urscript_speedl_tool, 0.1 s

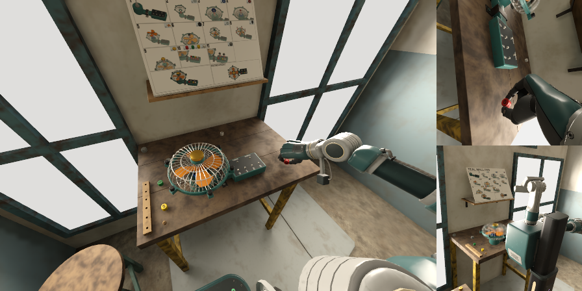R 281 460 422, 19 89 40, -89 -1 45, 7, tips 15 31 124, 16 60 125, 7 45 63, -10 42 56, -22 41 51. Base. Head -21 43. Camera 498, -1 66 75, 100 2 0

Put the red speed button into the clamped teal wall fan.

speedl(in_tool([-0.017, 0.009, -0.027, -0.03, 0.67, -0.01]), a=5)
rq_move(255)
set_thumb([0.000, 0.000, 0.000])
set_index([0.000, 0.000, 0.000])
set_middle([0.000, 0.000, 0.000])
set_ring([0.000, 0.000, 0.000])
set_little([0.000, 0.000, 0.000])
set_base([0.000, 0.000, 0.00])
set_head([0.00, 0.00])
